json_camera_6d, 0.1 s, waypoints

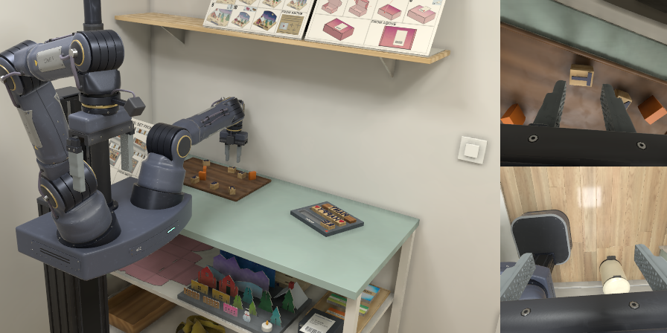R -267 13 1017, -5 93 36, -51 29 -81, 110. L -73 -33 2369, -4 93 35, 95 15 -28, 38. Base. Camera 892, 5 -93 -36
{"right": {"position": [-0.267, 0.013, 1.017], "rotation": [0.861, 0.221, -0.458, -0.506, 0.289, -0.812], "gripper": 0.110}, "left": {"position": [-0.073, -0.033, 2.369], "rotation": [0.318, -0.321, 0.892, 0.947, 0.152, -0.283], "gripper": 0.038}, "base": [0.000, 0.000, 0.000]}

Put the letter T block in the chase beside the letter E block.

{"right": {"position": [-0.266, 0.014, 1.017], "rotation": [0.861, 0.221, -0.458, -0.506, 0.290, -0.812], "gripper": 0.110}, "left": {"position": [-0.075, -0.031, 2.373], "rotation": [0.320, -0.326, 0.889, 0.946, 0.152, -0.285], "gripper": 0.038}, "base": [0.001, 0.000, 0.000]}
